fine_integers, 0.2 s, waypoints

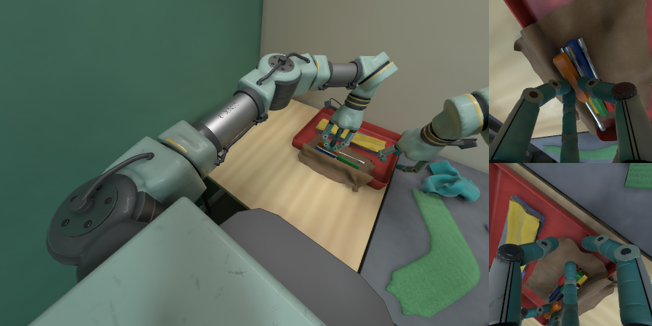R 656 -102 85, 37 5 -93, -93 1 -37, 36, tips 0 -26 146, 23 13 147, -23 13 147. L 605 78 68, -17 0 -99, 99 2 -17, 7, tips 0 19 146, 5 -5 147, -6 -6 146. Base. Camera 86 49 482, 49 41 -77, 64 -77 0
65572,-10172,8466,-19922,19908,-3319,3590,0,-2602,14640,2250,1278,14654,-2263,1271,14690,60498,7762,6826,-21134,-21566,1798,698,0,1903,14579,549,-518,14671,-563,-553,14650,0,0,0

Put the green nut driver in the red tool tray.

65580,-10199,8452,-19969,20075,-3310,3598,0,-2611,14639,2265,1276,14649,-2278,1268,14686,60420,7746,6603,-21133,-21565,1803,356,0,714,14015,-953,618,13467,913,553,13496,0,2,2
